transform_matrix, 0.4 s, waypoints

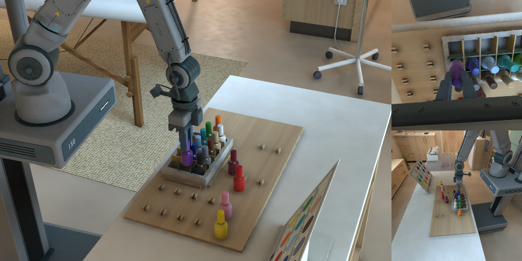R 448 62 124, 0 0 -100, 10 100 0, 16. Base. Camera 897 -1148 1043, -27 78 -56, 95 31 -3
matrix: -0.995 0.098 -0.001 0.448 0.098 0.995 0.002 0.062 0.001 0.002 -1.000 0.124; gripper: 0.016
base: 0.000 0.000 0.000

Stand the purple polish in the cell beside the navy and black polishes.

matrix: -0.995 0.098 -0.001 0.448 0.098 0.995 0.003 0.062 0.001 0.003 -1.000 0.091; gripper: 0.000
